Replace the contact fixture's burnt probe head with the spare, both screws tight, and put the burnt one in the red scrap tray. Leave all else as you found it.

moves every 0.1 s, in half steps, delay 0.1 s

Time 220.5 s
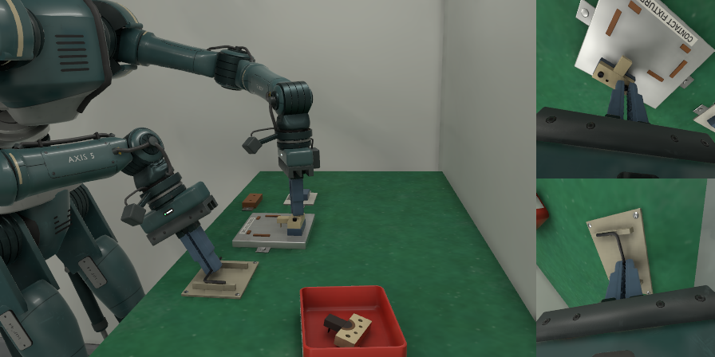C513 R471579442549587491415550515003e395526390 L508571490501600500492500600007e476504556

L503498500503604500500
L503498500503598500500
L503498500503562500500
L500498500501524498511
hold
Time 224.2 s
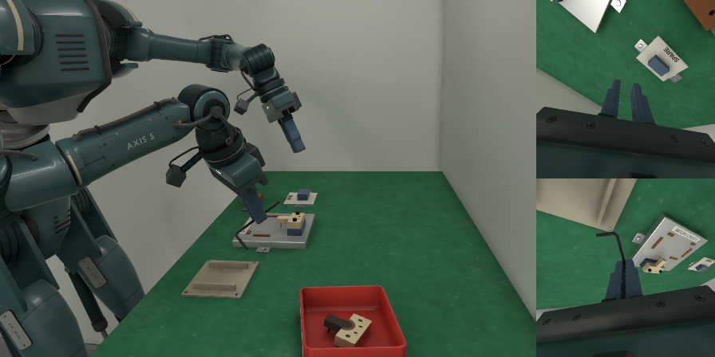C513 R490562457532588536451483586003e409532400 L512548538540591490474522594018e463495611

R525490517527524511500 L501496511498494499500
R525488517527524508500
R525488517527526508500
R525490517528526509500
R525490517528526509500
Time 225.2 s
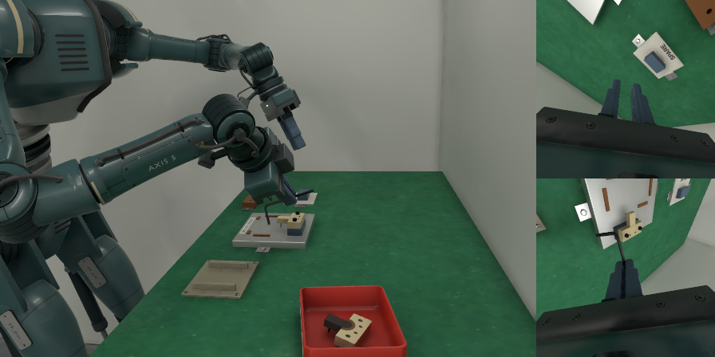C513 R503557466540569560499435576003e413540410 L512547540541591490470523593018e461494614

R526498515528526509500
R526498515527526508500
R527498514527526508500
R526500513525524510500
R521502512524520508500
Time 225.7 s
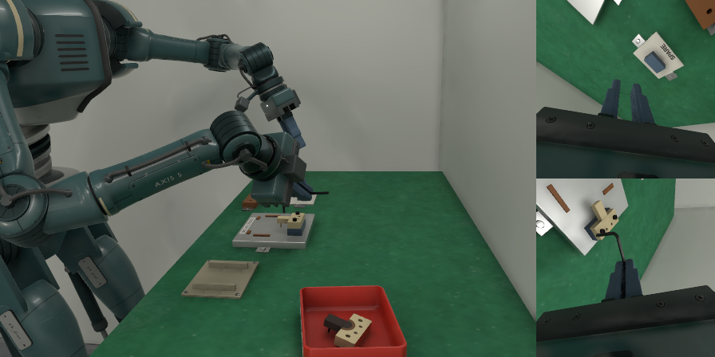C513 R511557470550557565522419554003e412544417 L512547540541591490470523593018e461494614

R518502509518518506500
R513504505512514504500
R506506505508508503500
R503510502
R502510501
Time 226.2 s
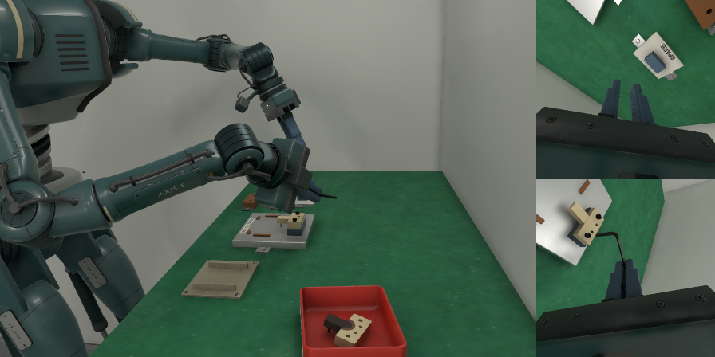C513 R514558472555551566533414539003e412547422 L512547540541591490470523593018e461494614

R500508500
hold
R500502500
hold
hold
hold
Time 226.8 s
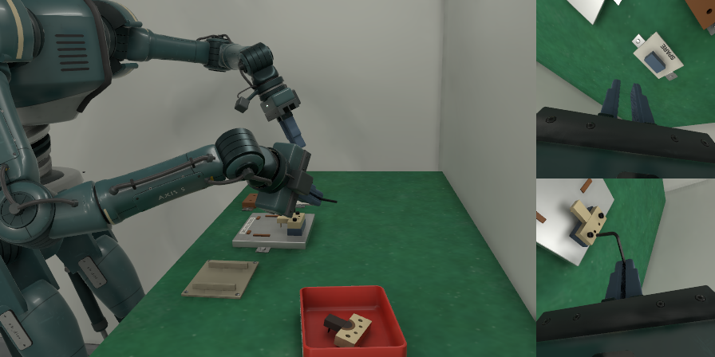C513 R515559472555551566532414539003e412548422 L512547540541591490470523593018e461494614

R499502502
R499504502501498498500
R500508503501496498500
R502510504503494500500
R502510504503494500500
R502508501501496498500
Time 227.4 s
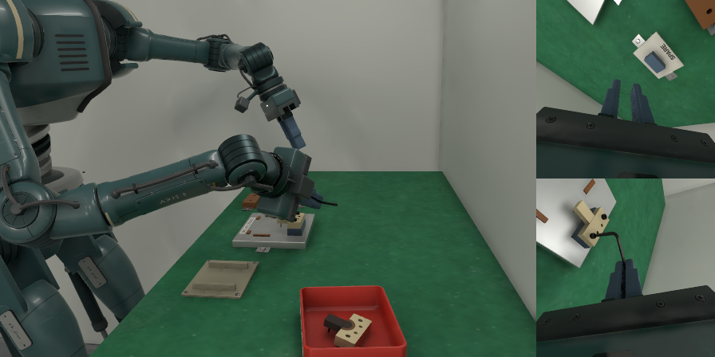C513 R515561473553549569530413539003e412548423 L512547540541591490470523593018e461494614

R500506500
R500506500
hold
R500502500
R500502503
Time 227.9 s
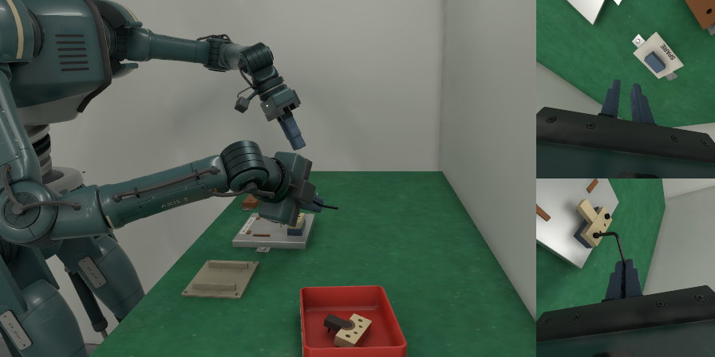C513 R515563473553549569530413539003e412548423 L512547540541591490470523593018e461494614

hold
R499500502
R497500500
R497502498
R498502496 L500500500
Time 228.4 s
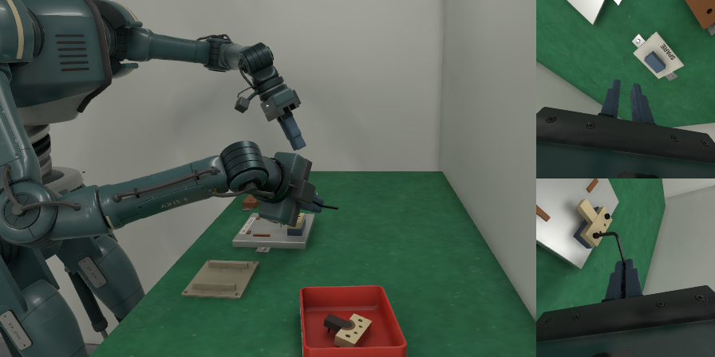C513 R515563473553549569529413539003e412548423 L512547540541591490470523593018e461494614

R500502497
R503502500
hold
R502500501
R500500503
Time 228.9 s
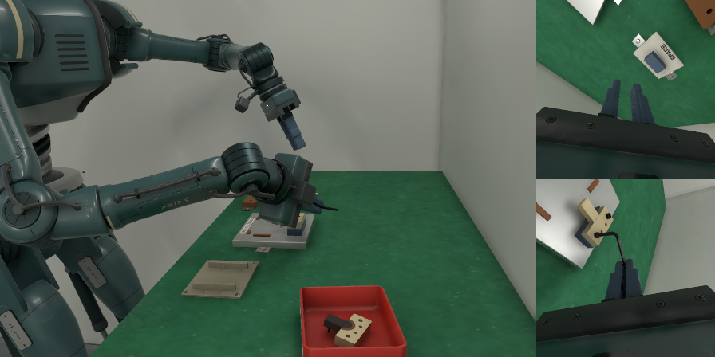C513 R515563473553549569530413539003e413548423 L512547540541591490470523593018e461494614

R499500502
hold
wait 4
R497502500
hold
hold
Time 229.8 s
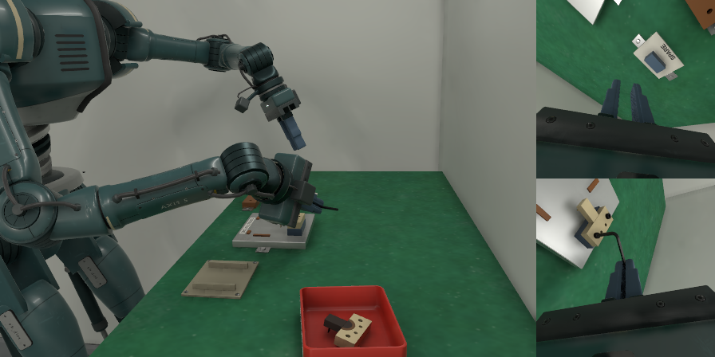C513 R515563473553549569529413539003e412548423 L512547540541591490470523593018e461494614

R495502496499512502500
R491502493499524502500
R489502491500530500500
R489502491502530501500
R488502493502530501500
